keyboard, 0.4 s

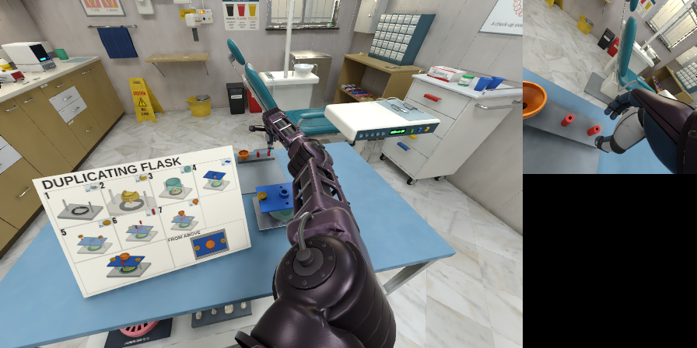R 37 459 710, 0 100 0, 8 0 100, 37, tips 12 15 104, 20 63 105, 5 64 106, -9 34 55, -18 33 50. Base. Head -57 41. Camera 530, 0 66 75, 100 0 0

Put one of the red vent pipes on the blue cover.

> a4 f12 s4 q1 x14 thumb 0 7 0 index 0 -8 0 middle 0 -8 -1
